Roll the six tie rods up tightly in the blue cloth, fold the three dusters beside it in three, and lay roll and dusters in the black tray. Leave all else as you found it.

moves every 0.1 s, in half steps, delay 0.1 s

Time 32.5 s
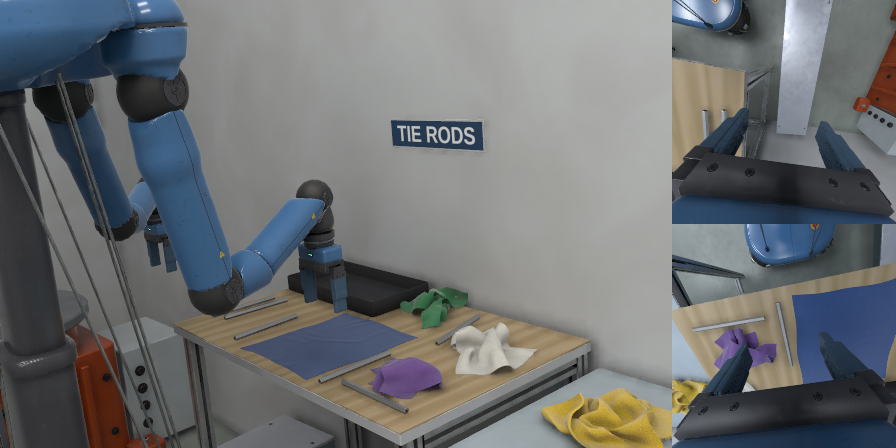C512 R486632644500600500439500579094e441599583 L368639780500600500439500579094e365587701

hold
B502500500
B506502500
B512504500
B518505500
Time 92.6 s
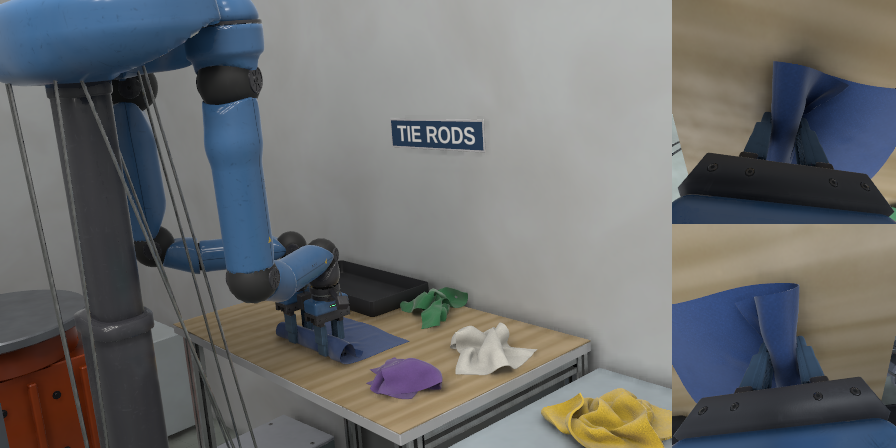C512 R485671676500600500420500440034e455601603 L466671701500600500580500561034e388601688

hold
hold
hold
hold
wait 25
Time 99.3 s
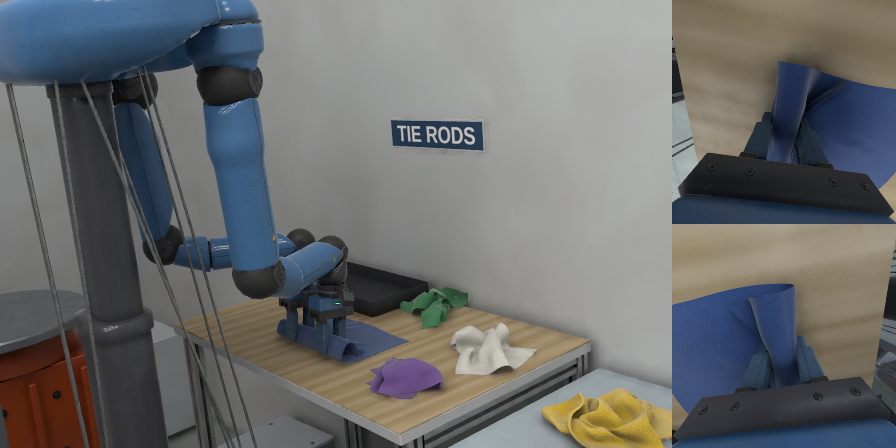C512 R485670676489599492421486440034e458601609 L466670701489599492579514560034e395601689

R500492500486500518500 L498492499486500518500
R500492500485500519500 L498492499485500519500
R498492499484502521500 L501492498484500521500
R498492499484502521500 L500492500484500521500
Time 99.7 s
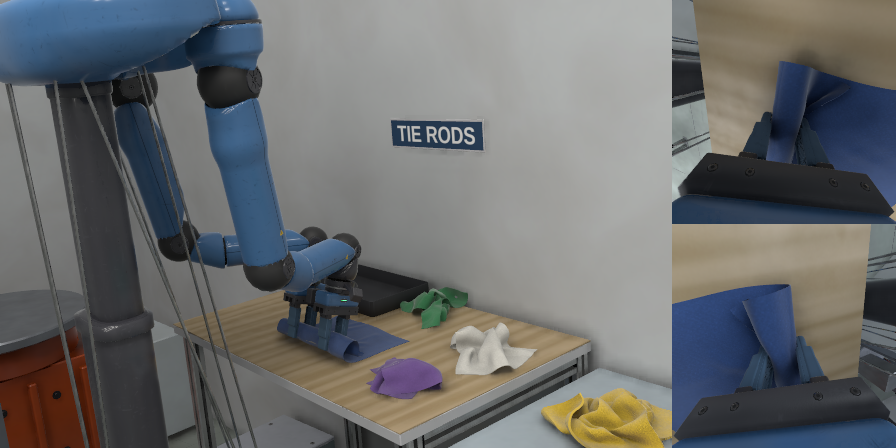C512 R484669676476595481424469443034e462600617 L465669700475595481576531557035e403600692

R500492500485502519500 L500492500484500521500
R500492500485500519500 L499492497484498521500
R500492500485500519500 L498492499484498521500
R500494500486502518500 L500492500485500519500
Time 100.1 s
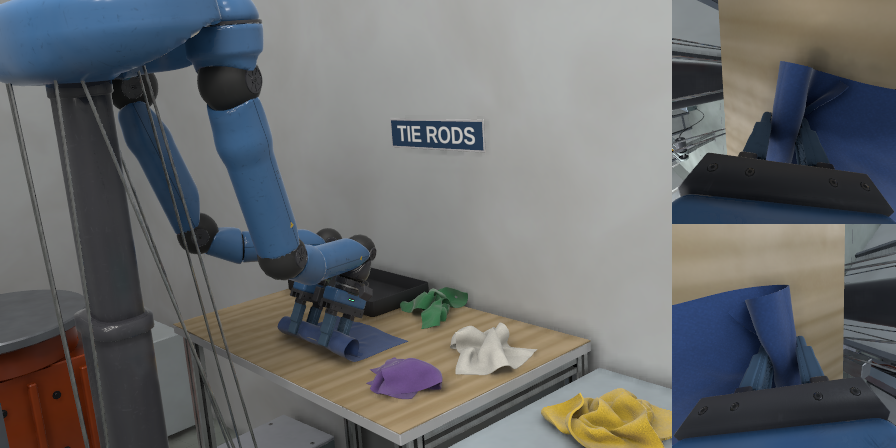C512 R484668676460587469431450448034e469597626 L465668700461587470569550552035e414597696

R500494500486502518500 L500492500487500520500
R500494500486500516500 L500492500487500518500
R500494500487500514500 L500494500486500516500
R500496500487500514500 L500496500488500517500
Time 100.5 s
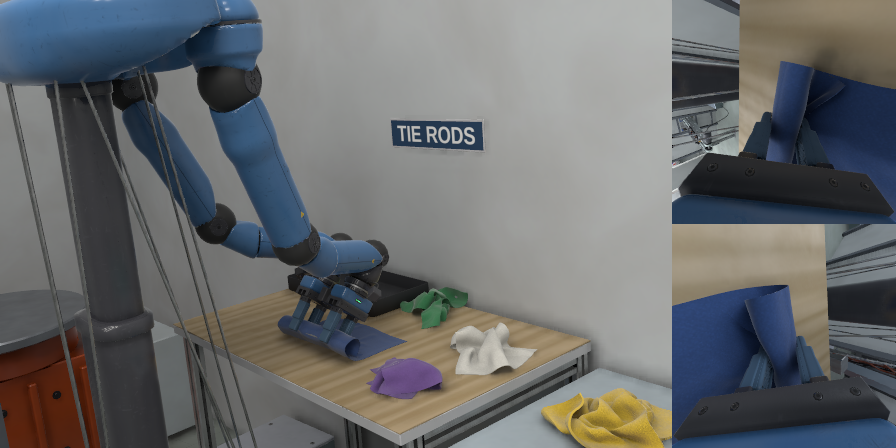C512 R484666676448576461439435454034e475593635 L465666700449576461561565546035e424593700

R502496501490500513500 L502494501489500515500
R502496501491500509500 L502496501491498511500
R500498500492500508500 L500496500493498510500
R500498500496500505500 L500496500497500507500
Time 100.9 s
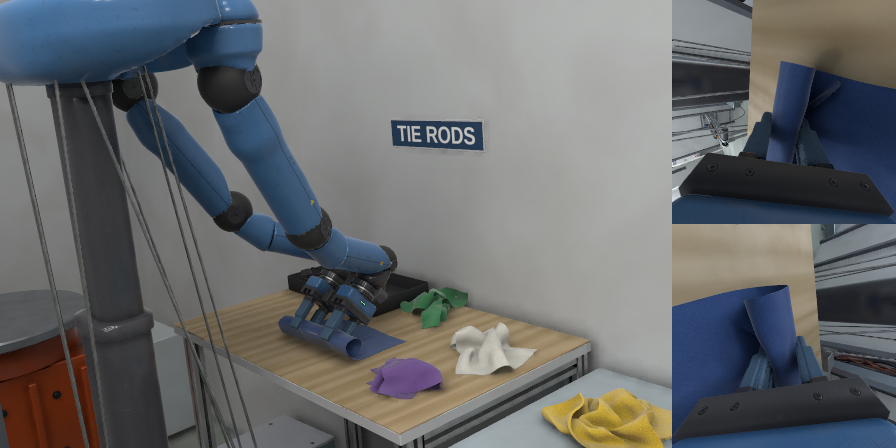C512 R485666676441567455446425461034e481587644 L466666700441567454554574540035e434587704

R500498500 L500496500
hold
hold
R498498499499500497510
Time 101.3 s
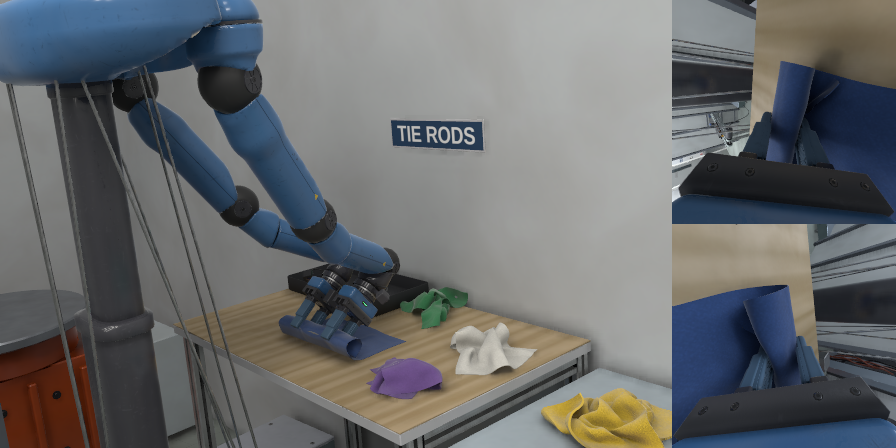C512 R485666676439564453448423462034e483585646 L466666701440565453552576539035e437585705

R500500500498500499506
R500500500
hold
R500500500501500498500 L501498498498500499500
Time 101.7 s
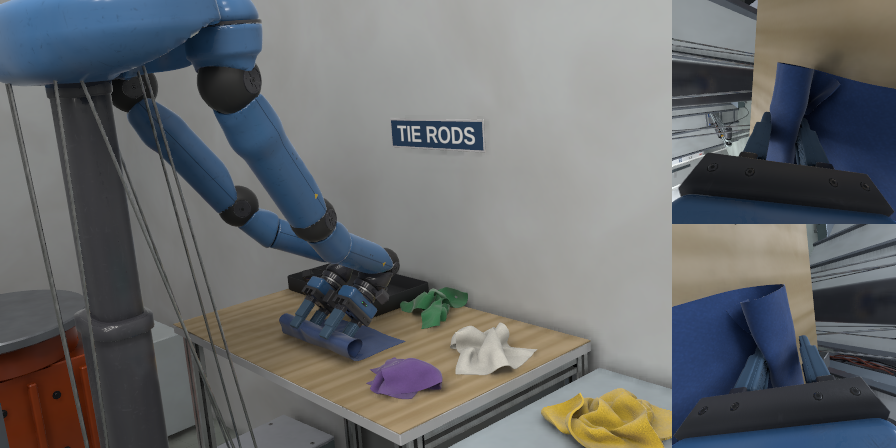C512 R484666676439564453448423462042e484585647 L465666700439565454551576539035e437585705

hold
hold
R498498499
R502496501504500495506
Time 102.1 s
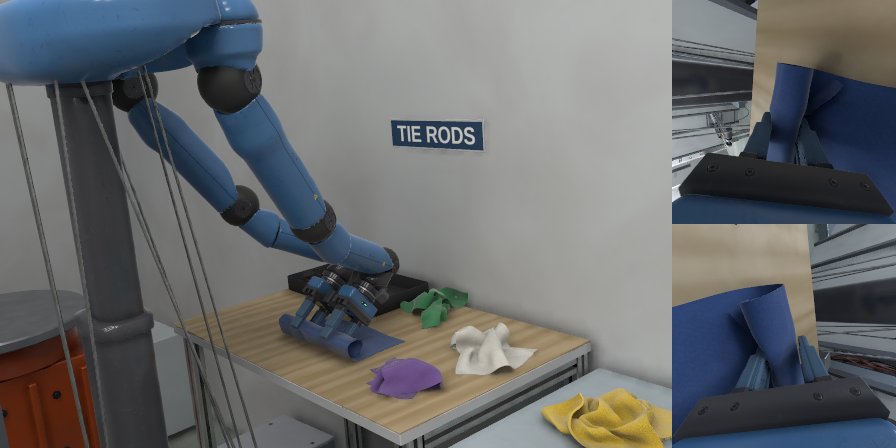C512 R485666676440565453448424462040e483585646 L465666700439564454551577539035e437585705

R508492506510500487500
R508490506516500479515
R504494502518500473500 L500496500
R500496500520500474522
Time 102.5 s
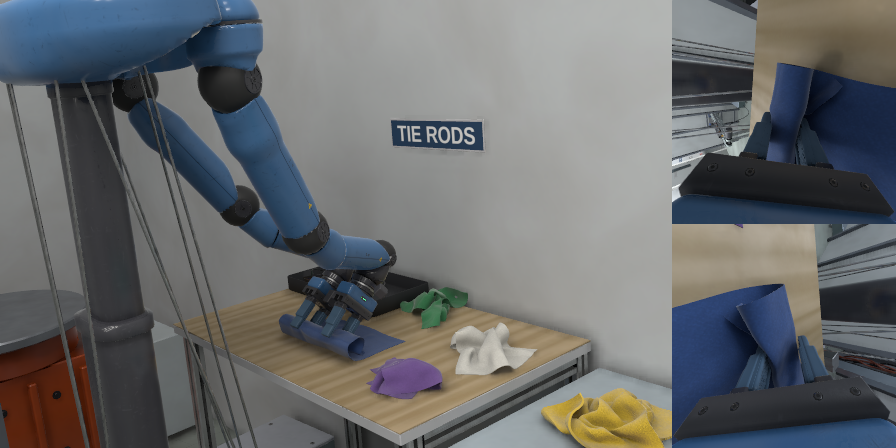C512 R486664677446573459441432457040e478591639 L466666700439564453551577539035e437585705

R500498500520500474500
R500498500520500474504
R500498500520500474500
R502496501518500473504
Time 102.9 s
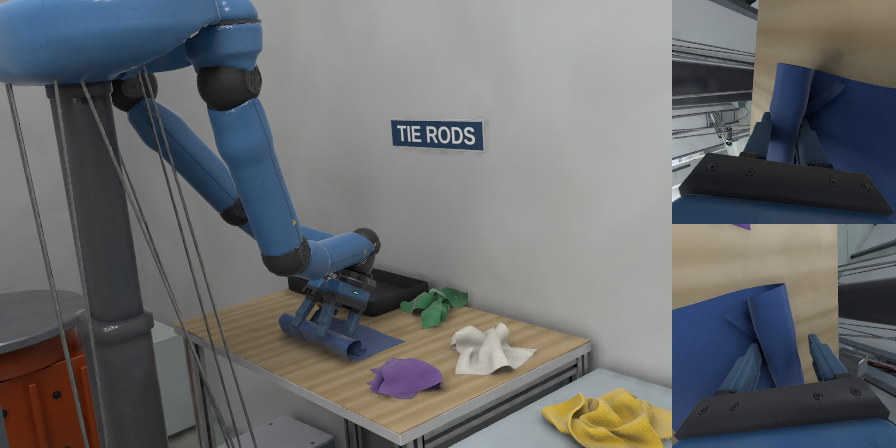C512 R486664677463588472429453447066e468597626 L465666700439564454551577539035e437585705

R500496500518500473500
R498494499519500476500
R498492499520500474500
R500492500520500474500
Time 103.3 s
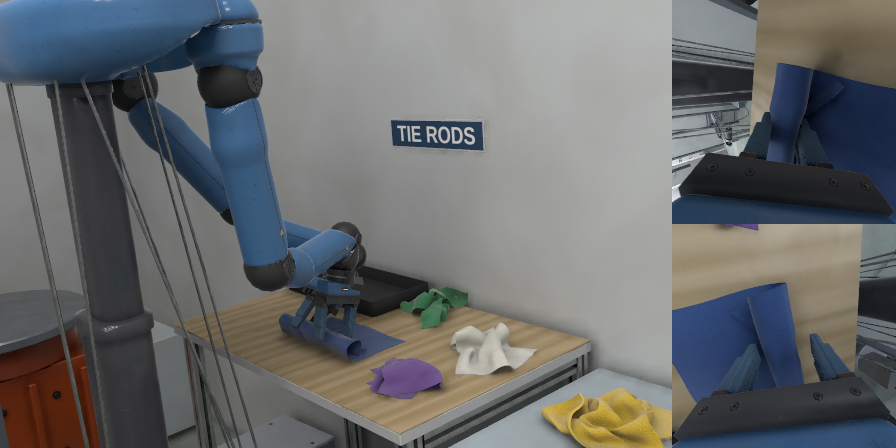C512 R487663677482597486422477442070e461600615 L465666700439564454551577539035e437585705

R498492499520500474500
R496490498520500474497
R497490497520500474500
R497492497520500474500
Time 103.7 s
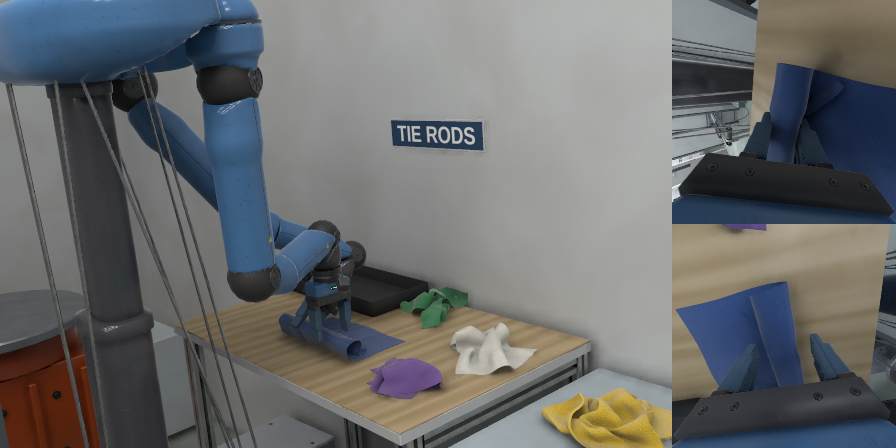C512 R486661677502600501420502441070e455601602 L465666700439564453551577539035e437585705

R495494496520500474500
R494496495520500474489
R494498495521500472500
R495498496520500474494
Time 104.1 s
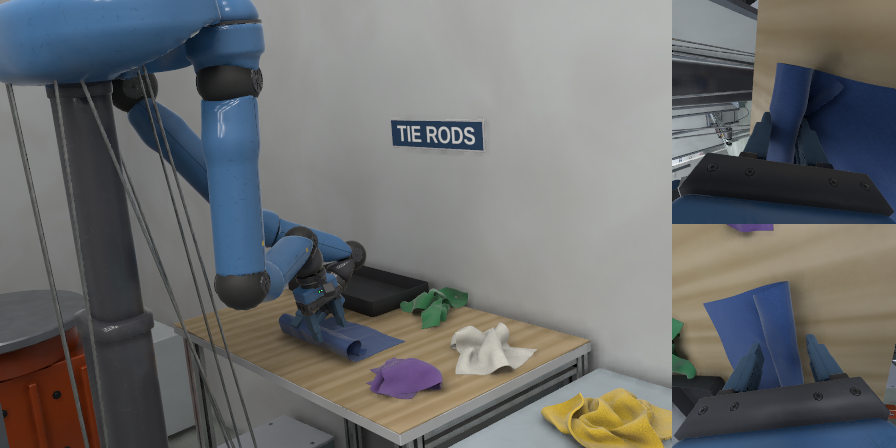C512 R486659677519597515422524442060e452600589 L465666700439564454551577539035e437585705

R495498496520500474500
R495500496516500479500
hold
hold
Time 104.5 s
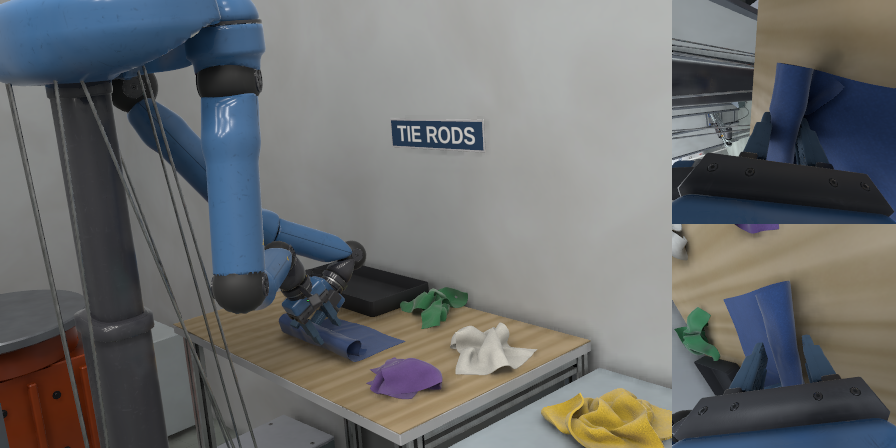C512 R484659675539587530430549448050e453598579 L465666700439564454551577539035e437585705

hold
hold
R501504503
R503510503500500500497
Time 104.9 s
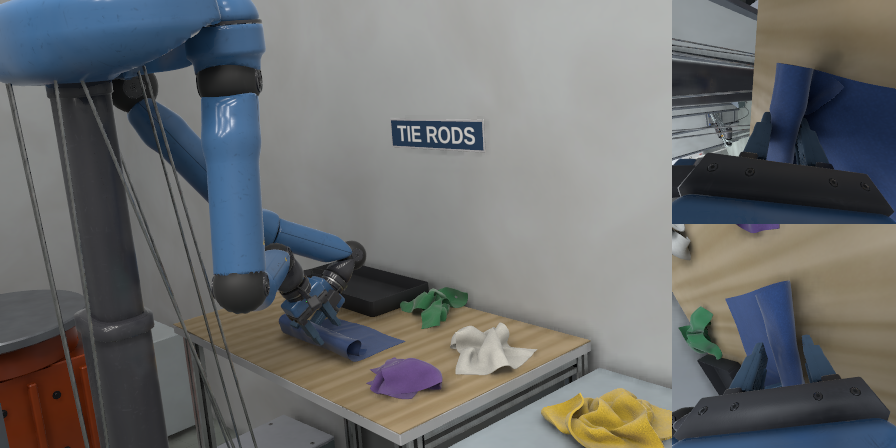C512 R484659676540586530430550449050e453598579 L465666701439564454551577539034e437585705

R505512504
R506510505
R505510502
R505512504500500500495
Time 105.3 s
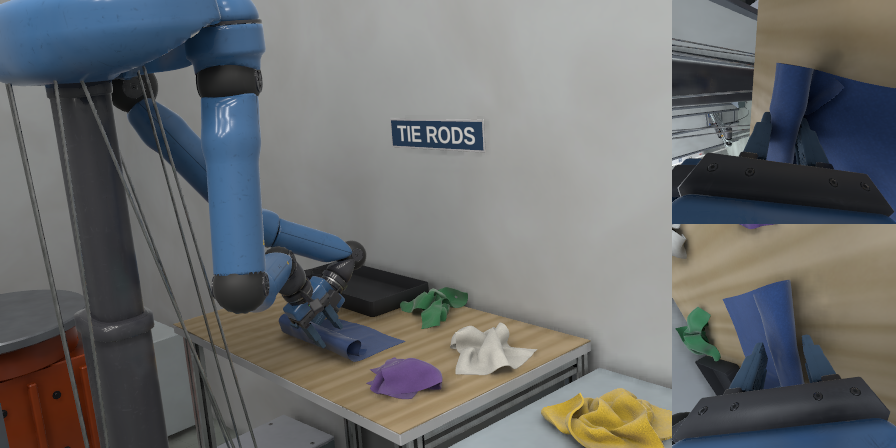C512 R485662676540587530430550449048e452598580 L465666700439564454551577539034e437585705

R505512504
R505510502500500500497
R505510502
R505512504500500500496
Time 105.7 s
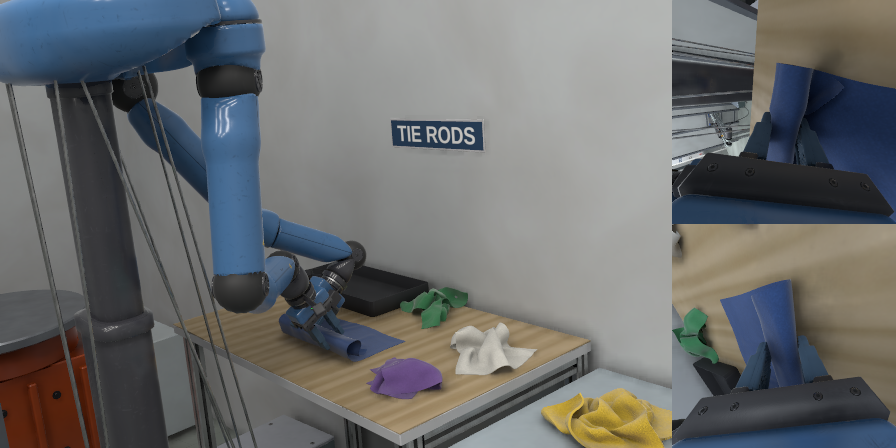C512 R487664677540587530430550449040e452599582 L465666700439564454551577539034e437585705

R503510503
R504510502
hold
hold
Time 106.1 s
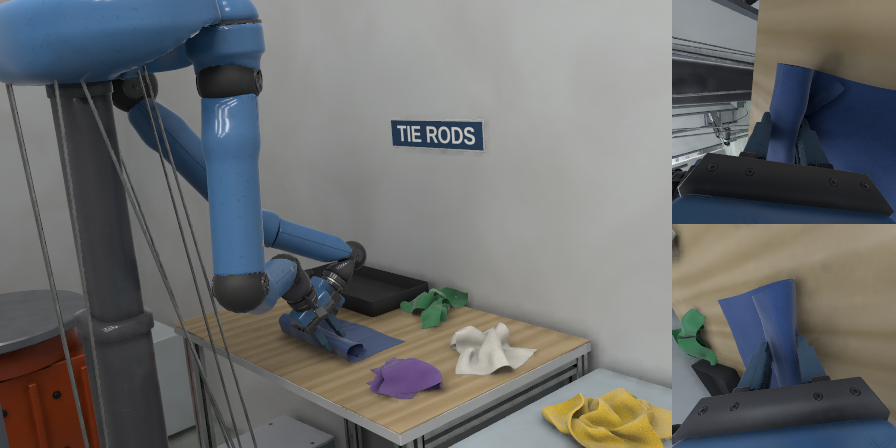C512 R488666678540586531430550449037e452599583 L466666701439565454550576541035e437585705

R500502500498500499494
hold
hold
R500504500500498500493
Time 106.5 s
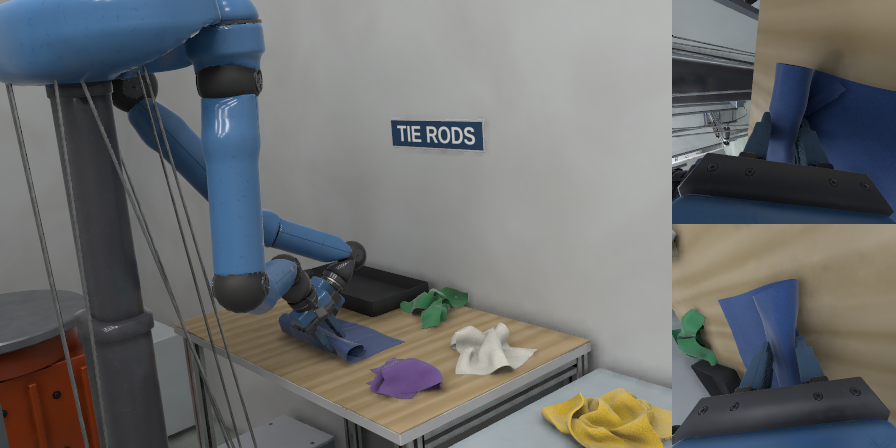C512 R488666678540586530430550449034e452599583 L465666701439565454550576541035e438585705

hold
R501502503500500500500
hold
hold
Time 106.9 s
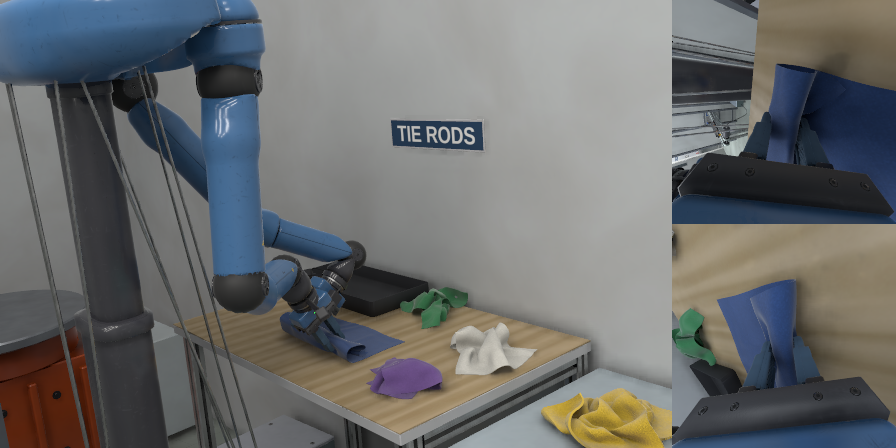C512 R488667678540587530431550448028e452599583 L466666701439565454550576541035e437585705

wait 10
R502500501500500500505
hold
hold
hold
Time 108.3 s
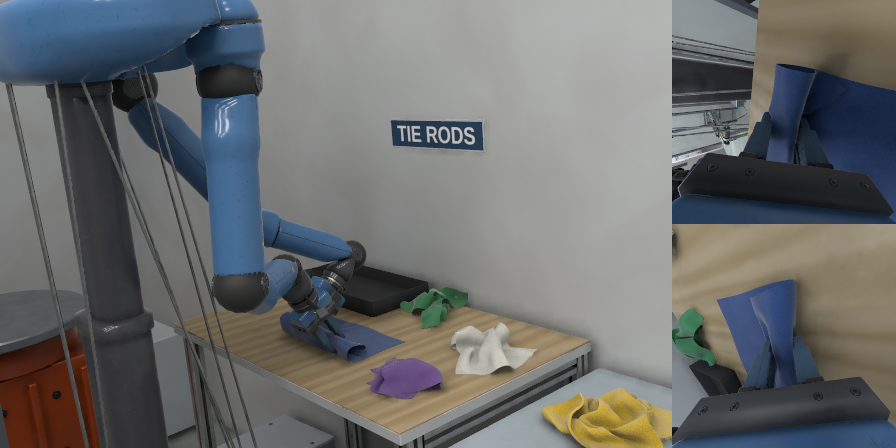C512 R488667678539587530430550448028e452599583 L466666701440565454550576541035e437585705

hold
R500500500501500498497
hold
hold
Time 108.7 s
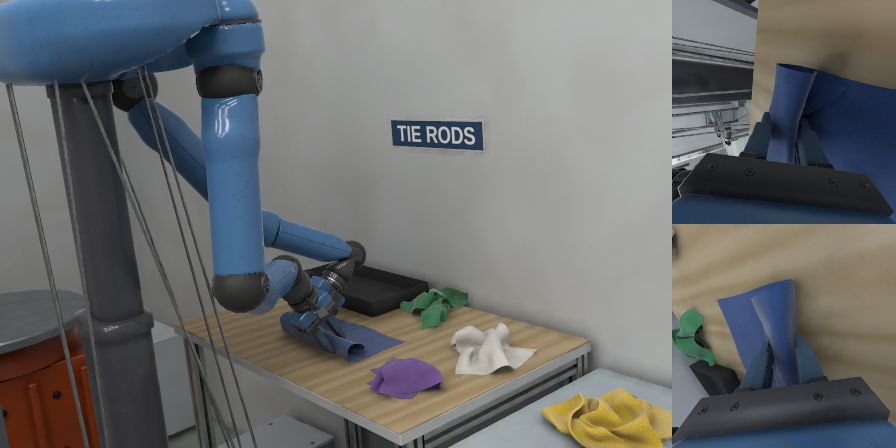C512 R488667678540587530431550448034e452599583 L466666701439565453551576540035e437585705

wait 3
R501500503
R501502503
R503504503
R503506503
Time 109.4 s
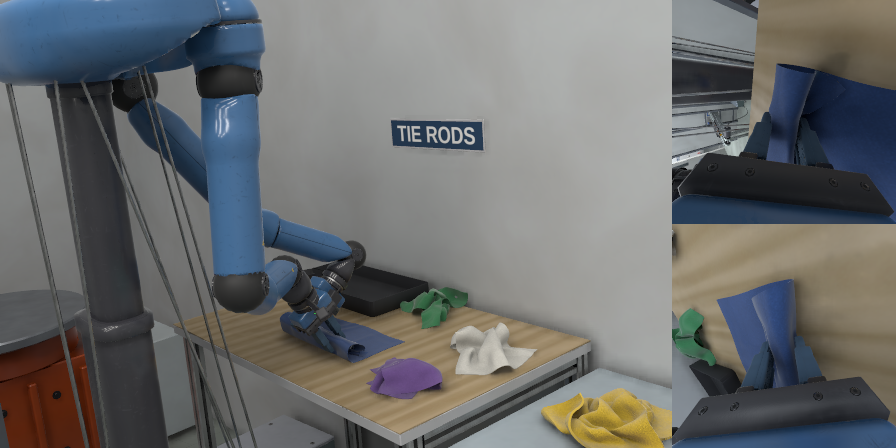C512 R488667678540587530431550448031e452599583 L466666701440565453550576540035e437585705

hold
hold
R502502501500500500497
hold
hold
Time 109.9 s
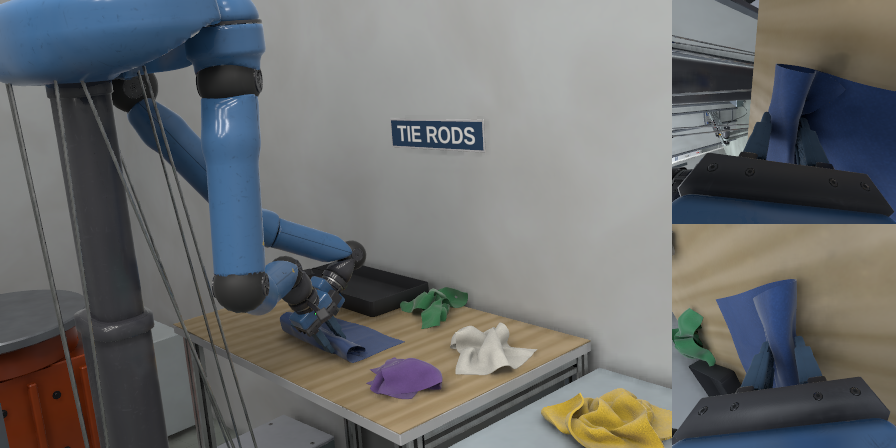C512 R488667678540587530431550448031e452599584 L466666701440565454550576541035e437585705

hold
R502502501500502500493
hold
R502502501501500498500
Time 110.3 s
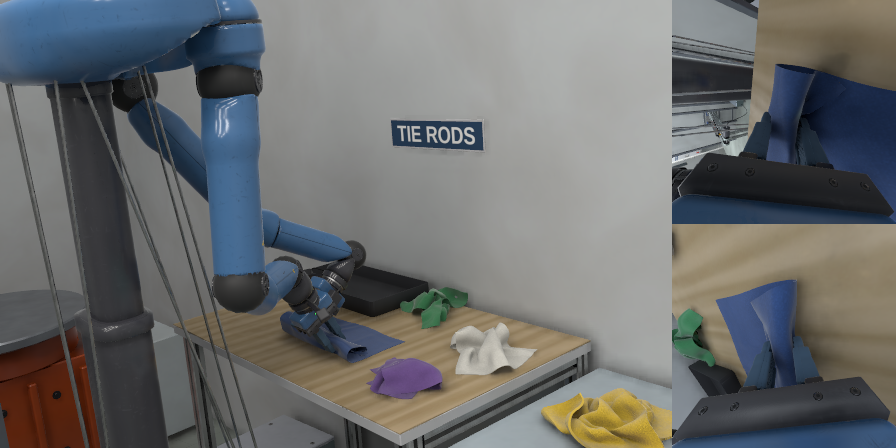C512 R488667678540587530430550448027e452599584 L466666701440565454550576541035e437585705

R502502501501500498490
hold
hold
hold
